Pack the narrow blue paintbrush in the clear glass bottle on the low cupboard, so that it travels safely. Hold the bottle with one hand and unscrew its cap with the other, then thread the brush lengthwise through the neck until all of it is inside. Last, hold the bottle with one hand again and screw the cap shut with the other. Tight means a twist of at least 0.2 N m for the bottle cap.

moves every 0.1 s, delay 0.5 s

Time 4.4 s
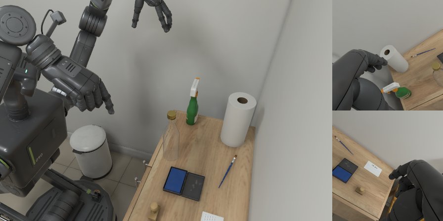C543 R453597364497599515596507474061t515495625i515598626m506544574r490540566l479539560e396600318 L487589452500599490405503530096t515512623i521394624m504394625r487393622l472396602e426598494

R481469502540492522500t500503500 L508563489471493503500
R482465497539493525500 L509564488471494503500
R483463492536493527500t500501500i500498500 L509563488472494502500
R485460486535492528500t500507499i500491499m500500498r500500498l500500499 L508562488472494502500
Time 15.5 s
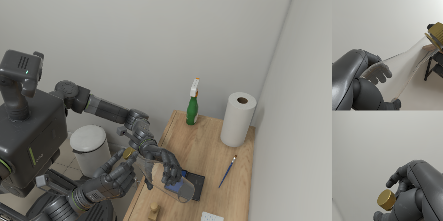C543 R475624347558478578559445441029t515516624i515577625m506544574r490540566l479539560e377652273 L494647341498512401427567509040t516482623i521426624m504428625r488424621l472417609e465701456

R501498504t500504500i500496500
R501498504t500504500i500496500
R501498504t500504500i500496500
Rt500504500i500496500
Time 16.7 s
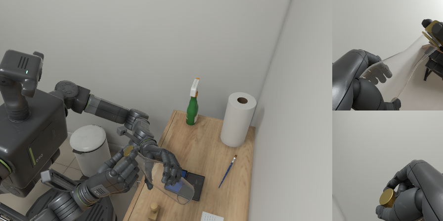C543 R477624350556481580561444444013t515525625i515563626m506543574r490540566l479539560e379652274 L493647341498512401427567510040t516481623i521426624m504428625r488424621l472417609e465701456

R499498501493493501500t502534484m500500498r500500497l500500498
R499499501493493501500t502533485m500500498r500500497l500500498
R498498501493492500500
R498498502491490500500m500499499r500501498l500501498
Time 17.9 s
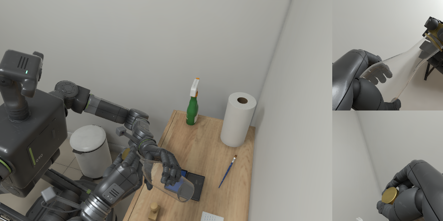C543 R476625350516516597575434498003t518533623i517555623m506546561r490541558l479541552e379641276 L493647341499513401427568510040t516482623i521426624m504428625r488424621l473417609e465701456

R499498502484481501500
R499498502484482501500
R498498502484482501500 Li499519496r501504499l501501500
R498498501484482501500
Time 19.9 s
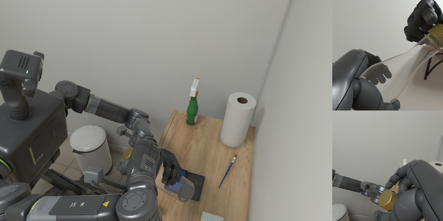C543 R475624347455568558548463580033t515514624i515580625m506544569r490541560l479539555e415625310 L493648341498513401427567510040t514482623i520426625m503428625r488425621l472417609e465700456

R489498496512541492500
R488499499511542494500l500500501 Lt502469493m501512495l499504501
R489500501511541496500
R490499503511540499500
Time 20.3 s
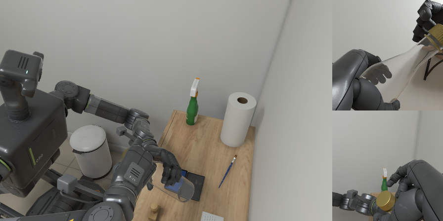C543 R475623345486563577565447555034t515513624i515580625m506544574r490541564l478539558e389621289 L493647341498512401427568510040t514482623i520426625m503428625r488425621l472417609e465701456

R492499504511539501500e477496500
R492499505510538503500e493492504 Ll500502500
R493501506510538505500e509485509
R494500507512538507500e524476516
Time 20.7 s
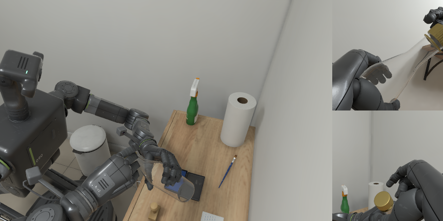C543 R474623344529551581576436513034t515513624i515580625m506544574r490541566l479539559e369625280 L493647341498512401427568510040t514482623i520426625m503428625r488425621l472418609e465701456

R496498509514538509500e540470524
R498498509515539512500e554471531
R500498510517539514500e564475537
R502497510519538515500e566481542
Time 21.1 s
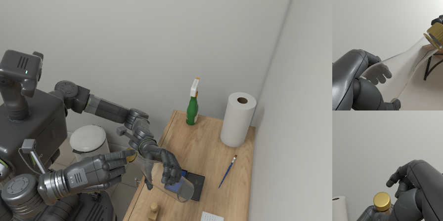C543 R472622344570540559568439460034t515513624i515580625m506544574r490541566l479539560e359624280 L493647341498512401427568510040t515482623i520426625m504428625r488425621l472418609e465701456

R503497509521536516500
R504497508522534517500e540477550
R505496506524533517500e530479548
R505497505526531517500e524484543
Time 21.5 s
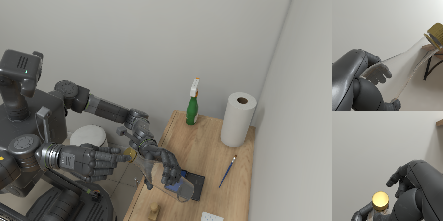C543 R471622345586541531548454425034t515513624i515580625m506544574r490541566l479539560e371615287 L493647341498512401427568510040t515482623i520426625m504428625r488425621l472418609e465701456

R505499502528529518500e514484540
R505499500526525516500e504483535
R502498500517515509500e500488522 L499498500
R499498501507506503500
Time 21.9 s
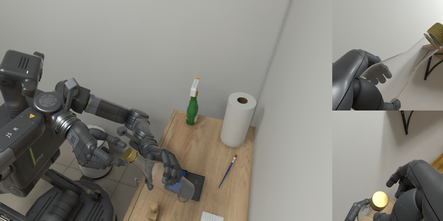C543 R472622346582557499507489401034t515513624i515580625m506544574r490541566l479539560e393605308 L494647341498512401427568510040t515482623i520426625m504428625r488425621l472418609e465700456

hold
hold
hold
hold
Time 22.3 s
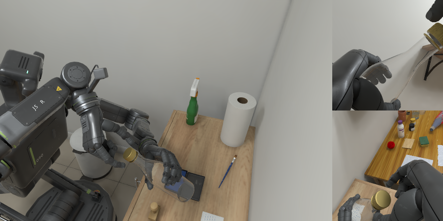C543 R474623347568573494473517405034t515513624i515580625m506544574r490541566l479539560e397600319 L494648341498512401427568510040t515482623i520426625m504428625r488425621l472418609e465701456

R499499500
R499499499
hold
hold
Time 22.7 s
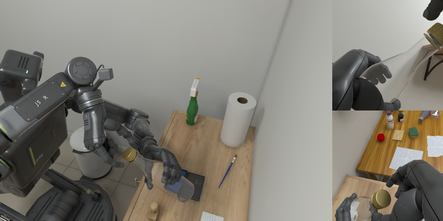C543 R473623347566575495468522408034t515513624i515580625m506544574r490541566l479539560e397599321 L493647341498512401427568510040t515482623i520426625m504428625r488425621l472418609e465701456

hold
R499499499503500501500t500504500i500496500
R500499499505499502500
R500498499505499502500t500508500i500492500m500500498r500500498l500501498
Rt500503500i500497500m500500501r500499500l500501500
Rt500503500i500496500m500500501
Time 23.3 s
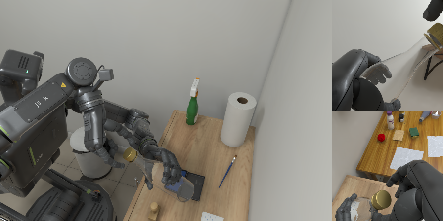C543 R474623347566575495468522408034t515513624i515580625m506544574r490541566l479539560e397599321 L493647341498512401427568510040t515482623i520426625m504428625r488425621l472418609e465701456

R499499501t500503500i500496500r500500501l500500501
hold
R499499500t500504500i500496500
Rt500504500i500496500
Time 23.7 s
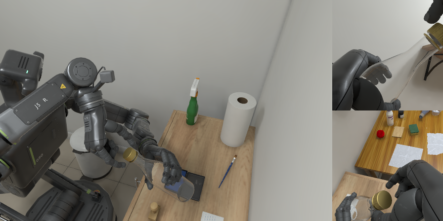C543 R474623346564577500468526409027t515518624i515575625m506544573r490541566l479539559e397600320 L493647341498512401427568510040t515482623i520426625m504428625r488425621l472418609e465701456

Ri500496500
Rt500499500i499500500
Rt500505499i501495499m500500499r500500499l501500499
Rt501511498i502490498m500500497r500500497l501500497
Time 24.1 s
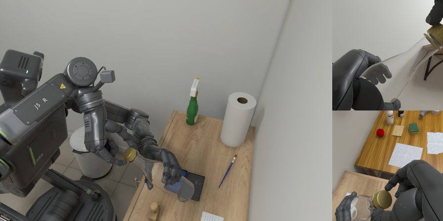C543 R474623347564577500468527409021t515521624i515570625m506544574r490540566l478540560e397600320 L493647341498512401427568510040t515482623i520426625m504428625r488425621l472418609e465701456

Rt501514497i502487497
Rm500500497r500500497l500500497
R499499500497497500500t501514497i502486496m500500497r500500497
R499499500486484500500m500500497r500500497l501500498
R498499500473468500500i501486496m500500497r500500497l501501498
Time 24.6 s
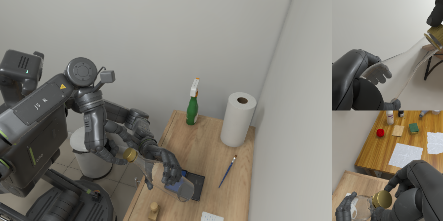C543 R474623347564577500468527409016t515524624i516567625m507544573r490540565l479540558e397600319 L493647341498512401427568510040t515482623i520426625m504428625r488425621l472418609e465701456

R498498500465458499500m500500497r500500497l500501498e478500476
R498498500463455499500
R498499501464456499500m500500497r500501498l500500498e482515463
R498499501463455500500e490530454
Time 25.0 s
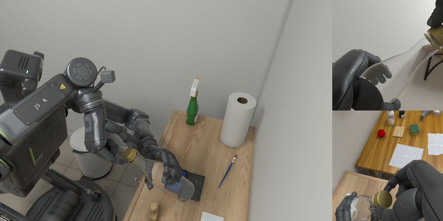C543 R474623346564577500474521406015t516525624i516567625m507544569r490540561l479540555e396600319 L494647341498512401427568510040t515482623i520426625m504428625r488425621l472418609e465700456

R499499500463456500500
R499499499463455499500t499514496m500501498r499501499l500501499
R498498500463455499500 Li501518496r499504499
R497498501463456499500
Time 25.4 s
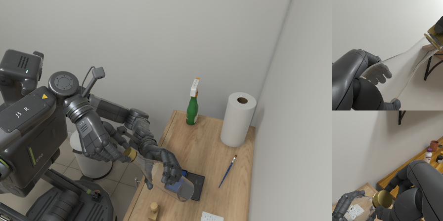C543 R474623346564577500523481405015t516525624i515566625m507544566r491540558l479541553e390600312 L493647341498512401427568510040t515482623i520426625m504428625r488425621l472418609e465700456

R498498501466458499500t499514497r500501499e478526473
R499499501468460500500
R499499500471464500500
R499499501473466499500
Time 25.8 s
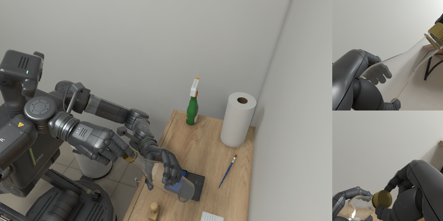C543 R474623346564577500571441461016t516525624i515567625m507545563r490542557l478541551e381614291 L493647341498512401427568510040t515482623i521426625m504428624r488425621l472418609e465701456

R500498501475468499500
R500498501475468500500
R500498501473468500500
R499498502472466500500
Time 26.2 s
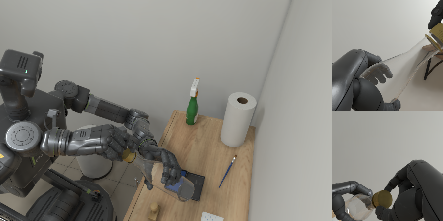C543 R474623346564577500575438522016t516525624i515567625m507545562r490542556l478542551e375621284 L493647341498512401427568510039t515482623i521427624m504428624r487425621l472418609e465700456

R499498502469462500500
R499498502465458499500
R499499502463456499500
R499499502463455499500
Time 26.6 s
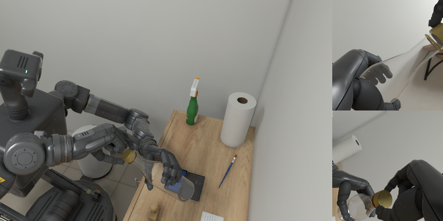C543 R474623346564577500556454569016t516525624i515567625m507545562r490542556l478541551e376626281 L493647341498513401427568510039t515482623i521427624m504428624r487425621l472418609e465700456

R499499502462455500500e537479540
R499498501464458499500
R496495501476472499500
R493492501489488500500
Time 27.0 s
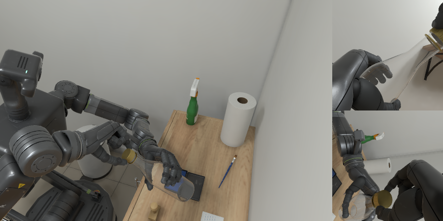C543 R474623346564577500512490599016t516525624i515567625m507545562r490542556l478541551e388628285 L493647341498513401427568510039t515482623i521427624m504428624r487425621l472418609e465700456

R491490500497498500500
R491490500
R492490500
R493490501
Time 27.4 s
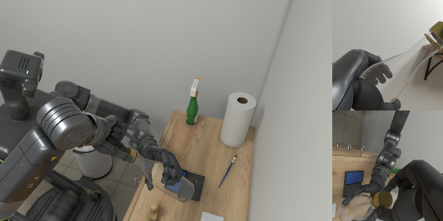C543 R474622347564577501454537581016t515525624i515567625m507545562r490542556l478541551e404621300 L494647341498512401427568510039t515482623i521427624m504428624r487425621l472418609e465701456

R495493501
hold
hold
hold
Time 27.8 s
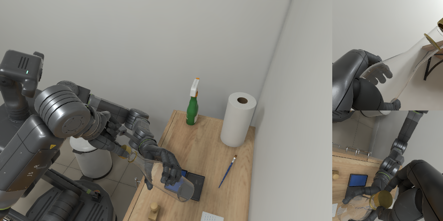C543 R471619346564577500453539579016t515525624i515567625m507545562r490542556l478541551e403619301 L493647341498512401427568510039t515482623i521427624m504428624r487425621l472418609e465701456

L507509501500500501500
L516519502500500503500
L522528504500499510500e495509505
L520527506500499517500e495507506
L517526508500499522500e496507506
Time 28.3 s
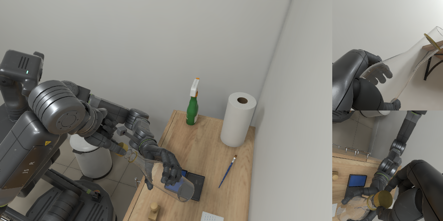C543 R470618346564577500453539579016t515525624i515567625m507545562r490542556l478541551e402618302 L493647341498512401427568510039t515482623i521427624m504428624r487425621l472418609e465701456

L515525509500499525500e497505506
L514524509500498526500e498504506
L513523508500498526500e499501505
L513524507500498525500e499501505
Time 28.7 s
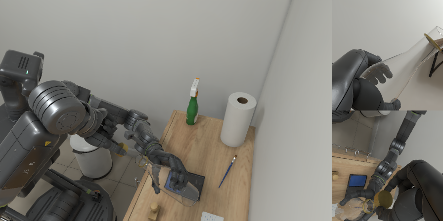C543 R470618346564577500453539579016t515525624i515567625m507545562r490542556l478541551e402618302 L500657342497512401419558509039t515482623i521427624m504428624r487425621l472418609e463704458

L514526506500499523500e499502504
L513526504500499516500e498503503
L510524502500500508500e497504502
L506520500e497504501
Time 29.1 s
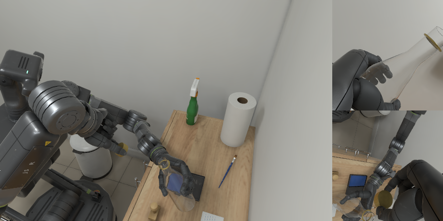C543 R470618346564577500453539579016t515525624i515567625m507545562r490542556l478541551e402618302 L506667345495510401404528508039t515482623i521427624m504428624r487425621l472418609e462706460

L504516499e497505500
L502512500501499500500e497504499
L500508500500500500500t502476495i499513498m501510496r501503499l500502500e498503499
L499503500500500500500t500492499i500504500m500503499r500501500l500501500e499501500
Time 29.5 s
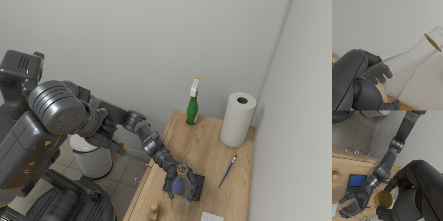C543 R470618346564577500453539579016t515525624i515567625m507545562r490542556l478541551e402618302 L512677346494508401400505507039t515482623i521427624m504428624r487425621l472418609e461707461

Lt500501500i500499500m500499500r500499500l500499500
Lt500501500m500499500l500498500
Li500499500m500498500r500498500l500498500
Lt500501500i500498500m500498500r500497500l500497500
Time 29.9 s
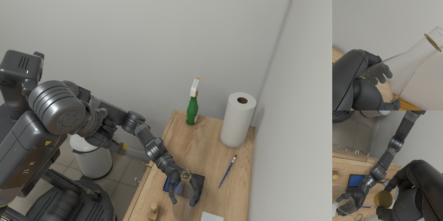C543 R470618346564577500453539579016t515525624i515567625m507545562r490542556l478541551e402618302 L513683346494509401400504506039t515482623i521427624m504428624r487425621l472418609e460709461

L499499501t501504500i500494500m500493500r500494500
Lt501512501i500487500m500487500r500489501l501495500
Lt501519501i500485501m500484501r500486501l501492499
Lt500511501l501495499
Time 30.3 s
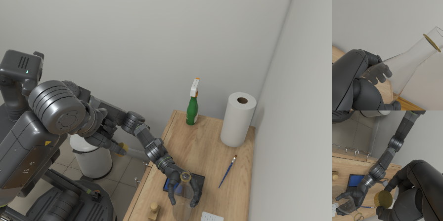C543 R470618346564577500453539579016t515525624i515567625m507545562r490542556l478541551e402618302 L513683346494508401400505507045t514485623i521425625m504426625r487423621l472416609e459710461

Lt500502500l500497499
Lm501498500l499498499
L499498502t500502500i500496500m501495500r500496500l499495498
L499494510t500509500i499494501m500490500r500491500l499492496
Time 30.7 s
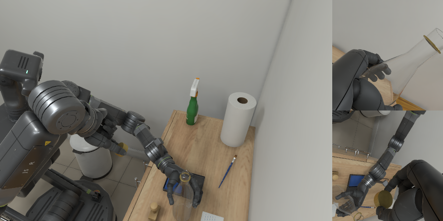C543 R470618346564577500453539579016t515525624i515567625m507545562r490542556l478541551e402618302 L513683346494509401400505507064t515494624i521414625m503416625r487414622l472411609e459710461

L500491518t500511499i500489499m500488500r500491500l500491496
L500488524i500492498r500492500
L500488525t500503499r500495500
L500487525
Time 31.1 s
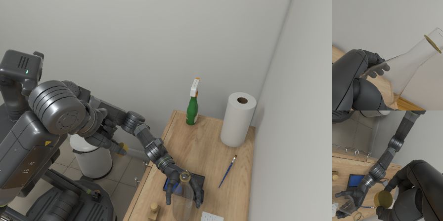C543 R470618346564577500453539579016t515525624i515567625m507545562r490542556l478541551e402618302 L513684346494509401400505507078t515500624i521407626m504407626r487406622l472405607e459710461

L501488525
L501488524e502487524
L500489523e501487523
L499492515e501491515
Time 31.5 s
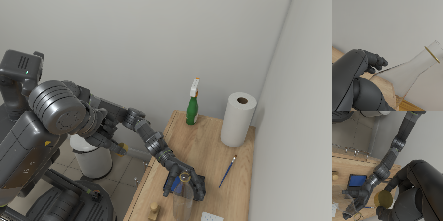C543 R470618346564577500453539579016t515525624i515567625m507545562r490542556l478541551e402618302 L513681352494509401400504506096t515511623i521395624m504395626r487395622l472397603e460708466

L499496507
hold
hold
hold
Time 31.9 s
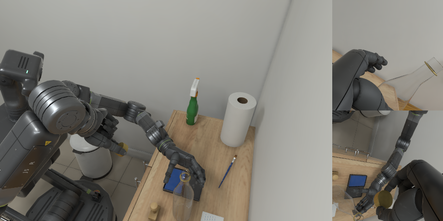C543 R470618346564577500453539579016t515525624i515567625m507545562r490542556l478541551e402618302 L514676362494509401400505506096t515512623i521394624m504394626r487393622l472397603e460705475

hold
hold
L498498499
L498498498
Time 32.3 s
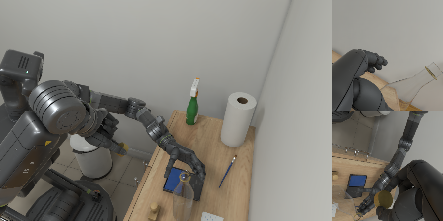C543 R470618346564577500453539579016t515525624i515567625m507545562r490542556l478541551e403618302 L514675364494509401400504507096t515512623i521394624m504394626r487393622l472397603e461702479

hold
hold
hold
hold
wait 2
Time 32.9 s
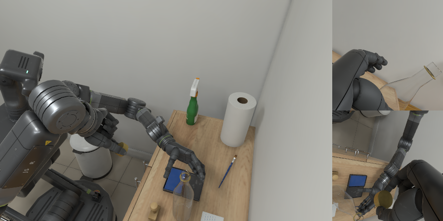C543 R470618347564577500453539579016t515525624i515567625m507545562r490542556l478541551e403618302 L514675364494509401400505507096t515512623i521394624m504394626r487393622l472397603e461703479

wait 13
Rt502515496r500501500
hold
hold
hold
hold
hold
hold
hold
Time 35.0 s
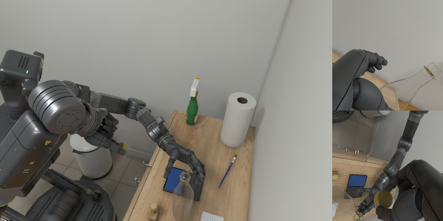C543 R470618346564577500453539579016t515525624i515567625m507545562r490543556l478542551e403618302 L514675364494509401400505507096t515512623i521394624m504394626r487393622l472397603e461703479

hold
Lm500501500
Li498500500m500517499r500509501l499500500
Li496500500m500545485r501539496l501519506
Li495500500m501556461r502562470l505550498
Lm502538454r503551450l507560470
Lm502515467r501523456l504538452
Li499500500m501503486r501504478l502511465
Ll500499484
Rt500514497 Lr501500498
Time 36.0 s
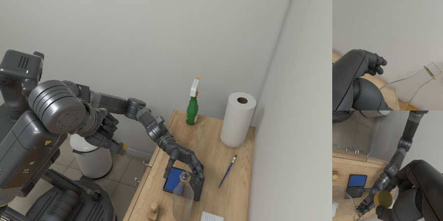C543 R470618346564577500453539579016t516525624i515567625m507545562r490543556l478542551e403618302 L514675364494509401400505507085t515512623i518394624m504430617r488423621l473411608e461703479

L502496507506501498500t500490501i500505501r500499496l500500497
L508490520516503494500t500485501i500511502
L514484533524505490500t500486498i500512501
L516482539528506489500t500489493i500513495
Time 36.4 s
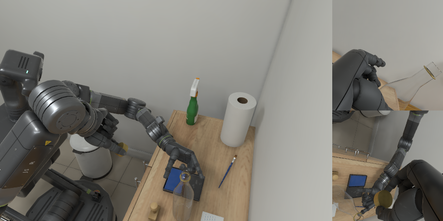C543 R470618347564577500453539579016t516525624i515567625m507545562r490543556l478542551e402618302 L514675364494509401400504507072t515512623i516394624m506456576r490461571l478462565e461703479

L517486538529506489500t501488485i500512489
L520490535529506489500t501490485i501512483
L524499531529507489500t501490490i501510488
L529507526529507489500t501488496i501510494
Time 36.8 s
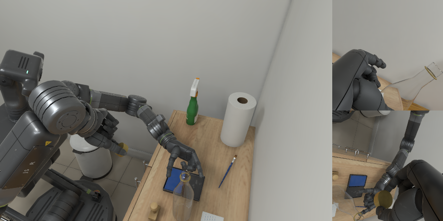C543 R470618346564577500453539579016t515525624i515567625m507545562r490543556l478542551e403618302 L515674366493517402401507509059t515502624i515401625m506457575r490460567l479461560e463696483

L535516523529507489500t501490499i501510499e509481483
L540524519528506489500t501491500i501511500
L542530516526505490500i500505500
L542534512524505491500t500496500i500504500
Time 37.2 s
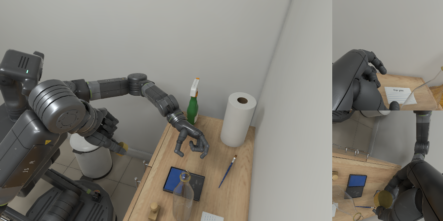C543 R470617347564577500453539579016t515525624i515567625m507545562r490543556l478542551e402618302 L523671381491553415403517520033t516486611i516420614m506457575r490460566l479461560e465673493

L543537510523505491500t499505499i501504499m500500499
L542537508521505491500t500498497i502510496m500500497r500500497l500499498
L541536508520504491500t500499500i500500499m500499500r500500499l501500500
L539534508519503491500i499497501m500500501r500500501l500500501
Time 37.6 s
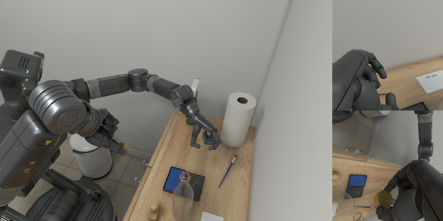C543 R470618347564577500453539579016t515525624i515567625m507545562r490543556l478542551e403618302 L536677392495581441409520535014t517474607i517433608m506457575r490460566l479461560e468665488

L534530506517503492500t500499501l500500501
L521519504511502495500
hold
hold
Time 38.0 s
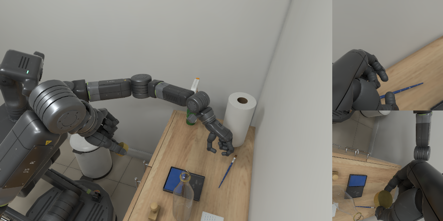C543 R470618347564577500453539579016t515525624i515567625m507545562r490543556l478542551e402618302 L553692397501595468414517547009t517472606i518440607m506457573r490460565l478461559e472665474

L498498500
hold
L498506500501500500500
L498516500502500501500
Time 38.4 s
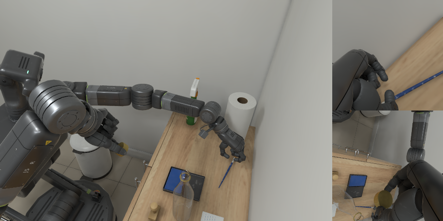C543 R470618346564577500453539579016t515525624i515567625m507545562r490543556l478542551e402618302 L567704400509599489417514555008t517469607i518437608m506457574r490460566l478461560e474665455

L497524501502500502500
L498524501501500502500
L498519501501500502500
L498513501
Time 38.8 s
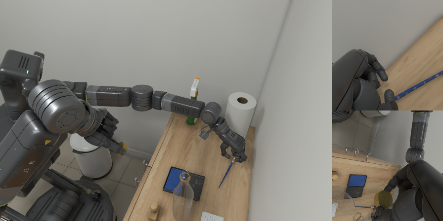C543 R470617347564577500453539579016t515525624i515567625m507545562r490543556l478542551e402618302 L567704400510599489417514554007t517469606i518437608m506457574r490460566l478461560e474665455

L497509500
L498508501
L498505501t500495500i500505500
hold
